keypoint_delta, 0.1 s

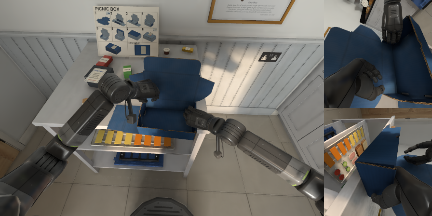R 148 577 415, 12 62 78, -99 0 16, 16, tips 16 32 124, 21 63 126, 4 63 125, -13 63 121, -27 65 109. L -55 490 442, -8 89 44, -93 9 -35, 14, tips 15 -32 124, 21 -61 126, 4 -61 125, -12 -62 121, -28 -64 109. Base. Head 3 51. Camera 1474, 0 78 63, 100 0 0

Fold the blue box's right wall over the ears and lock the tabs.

R500501501491500501510500498t500509497i500494498m500498499r500497500l500496500 L500500500t500500500i500500500m500500500r500500500l500501500 B500500500
